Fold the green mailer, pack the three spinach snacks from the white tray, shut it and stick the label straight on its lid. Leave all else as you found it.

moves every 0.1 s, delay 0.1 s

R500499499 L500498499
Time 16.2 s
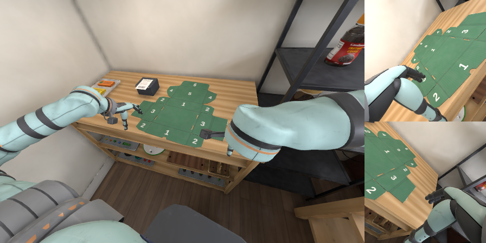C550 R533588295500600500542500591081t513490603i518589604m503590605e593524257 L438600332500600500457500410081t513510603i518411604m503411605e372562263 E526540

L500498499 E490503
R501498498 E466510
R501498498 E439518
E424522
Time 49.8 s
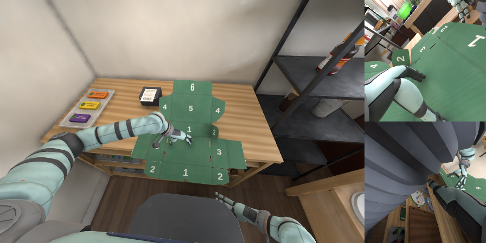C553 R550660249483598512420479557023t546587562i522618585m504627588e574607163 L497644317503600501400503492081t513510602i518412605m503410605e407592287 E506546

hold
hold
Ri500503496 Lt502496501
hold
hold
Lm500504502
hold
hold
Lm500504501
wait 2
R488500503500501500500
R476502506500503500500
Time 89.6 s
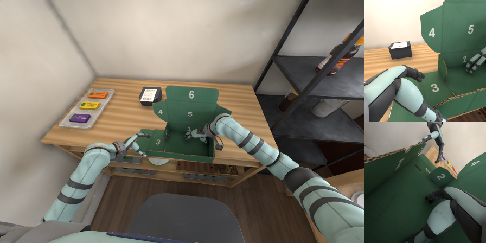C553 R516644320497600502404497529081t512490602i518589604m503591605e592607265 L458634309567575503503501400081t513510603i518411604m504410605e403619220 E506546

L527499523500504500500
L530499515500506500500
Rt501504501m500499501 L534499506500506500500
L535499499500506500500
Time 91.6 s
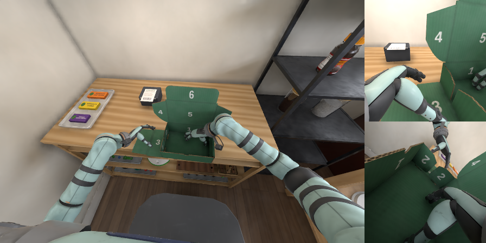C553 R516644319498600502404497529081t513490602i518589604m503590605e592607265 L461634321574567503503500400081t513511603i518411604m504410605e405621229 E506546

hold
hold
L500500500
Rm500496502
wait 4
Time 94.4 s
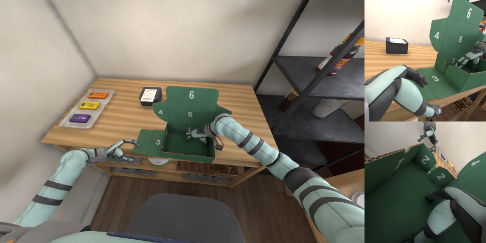C553 R516644320497600502404497529081t513490602i518589604m503590605e593607265 L443636299582555484481500402047t513491605i518434605m504430605e392609212 E506546

Rm500495501 L489526479t500499500i500502500m500502500
L496532493499503499500t500496500i500501500m500504500
L501527506t500492498i500505499m500504499
L503517515t501481496i500512498m500506499
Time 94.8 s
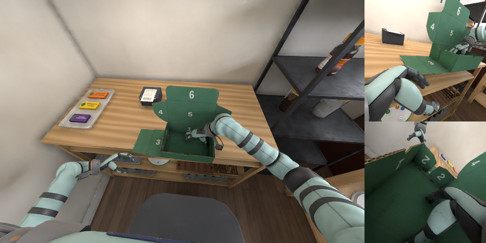C553 R516644320497600502404497529081t512490602i518589604m503590605e593607265 L438646289583550477473501404040t513487605i518437605m504433605e395610207 E506546

L503508520t499500500i500499500m500501500
L503501522t499506501i500494501
Rm501495502 L503494520
L504486518500499500500i500495501
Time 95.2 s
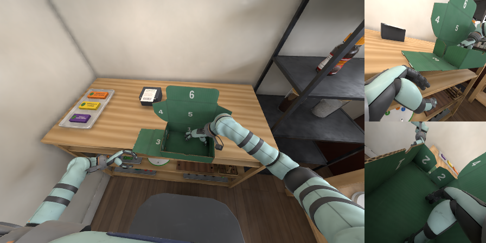C553 R516644320498600502404497529081t513490602i518589604m502590605e593607265 L439653296583550475471500404028t512481604i518440605m504440605e396614216 E506546

L505477515i500496500m500488501
Rm503495502 L506471512501501500500i500497500m500484503
L508469514503502501500m500479503
Rt503502500m503495501 L511472512504504502500m500486501
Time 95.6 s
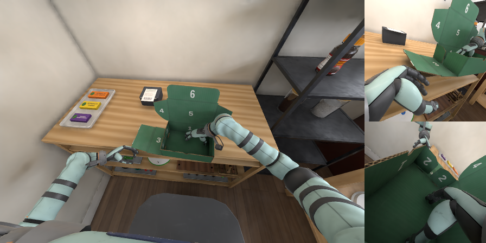C553 R516644320498600502404497529081t511491602i518589604m502589605e593607266 L440647300583550476473499404029t512485604i518436606m503452602e394612219 E506546

L515471506510508503500m500497500e497499509
Rm500495501 L519470504516512505500m500502500e500502511
Rm499495502 L521474506522515508500i501500499m500504500e502504517
Rt500503501m499495502 L523478510526518510500e504505524
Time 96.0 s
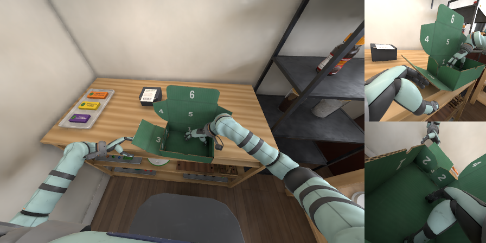C553 R516644320497600502404497529081t514491602i518589604m505590605e593607265 L446633303578558475462512408039t512485604i517435606m503433605e391611222 E506546

Rt500503501m499495502 L523481514527519510500i501500500e507506529
L522484516528519510500
L523486518528519510500
Rt499503501m499496502 L526487520527519510500i500499500
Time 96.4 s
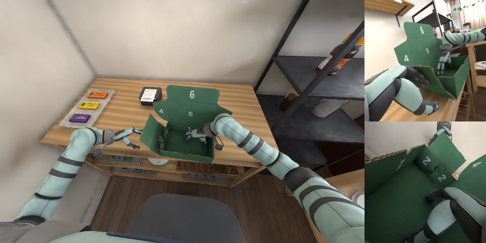C553 R516644320497600502404497529081t514491602i518589604m505589605e593607265 L455626309561578484435537433037t512485604i518436605m503436605e394613234 E506546

Rm498496501 L527488520526518509500
L527489519524516508500
L528492515518512506500i499498500
L529496509511508505500e519505520
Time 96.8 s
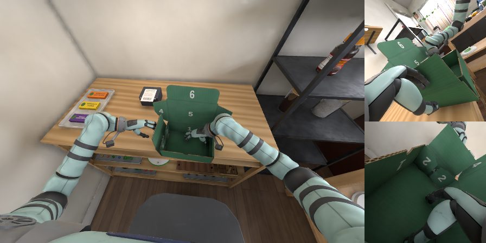C553 R516644319497600502404497529081t513491603i518589604m504589605e593607265 L465621319547588503416546471037t512485604i518437605m503436605e399614249 E506546

L528501503
Rm498497502 L526506500i500498501
L521512500501500500500i500495501
Rt500503500 L516515501500500501500i500493502
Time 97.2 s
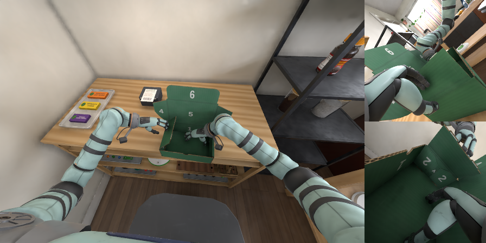C553 R516644319497600501404497529081t513491603i518589604m504589605e593607265 L476621322543590508412544482035t512485604i517440604m503436605e407617256 E506546

L510516500498503508500i500493501
L507515500497507517500i501495501
L506515499497510522500t501499500i501500500
L505514499498511524500e502483533
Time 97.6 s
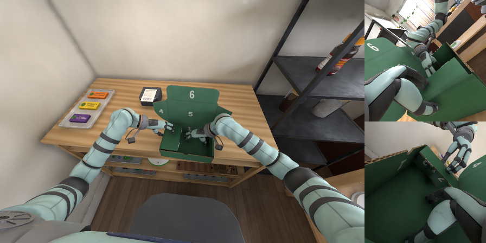C553 R516644320497600502404497529081t513492602i518589604m504590605e593607265 L481628322532595505406533487040t511487604i517433606m503436605e409616261 E506546

Rm498497501 L505513498498511525500t502493500i500505499m500502500e506483532
L504512498499510523500t502491500i499505499
L502510498500508519500
L502508498501505515500t501491499i500503500m500503500
